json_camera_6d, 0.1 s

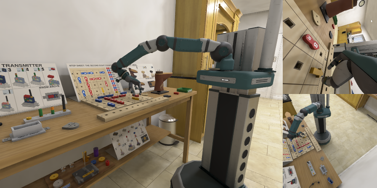R -31 -2 996, 21 92 -33, 94 -9 33, 16, tips 15 25 124, 15 68 126, 7 44 66. Base. Camera 250, 1 -98 -21
{"arm": {"position": [-0.031, -0.002, 0.996], "rotation": [-0.273, 0.377, 0.885, 0.939, -0.094, 0.330], "gripper": 0.016, "thumb": [0.015, 0.025, 0.124], "index": [0.015, 0.068, 0.126], "middle": [0.007, 0.044, 0.066]}, "base": [0.000, 0.000, 0.000]}

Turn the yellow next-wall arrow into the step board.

{"arm": {"position": [-0.010, -0.037, 0.983], "rotation": [-0.272, 0.378, 0.885, 0.939, -0.095, 0.330], "gripper": 0.035, "thumb": [0.016, 0.012, 0.124], "index": [0.015, 0.082, 0.126], "middle": [0.006, 0.044, 0.072]}, "base": [0.000, 0.000, 0.000]}
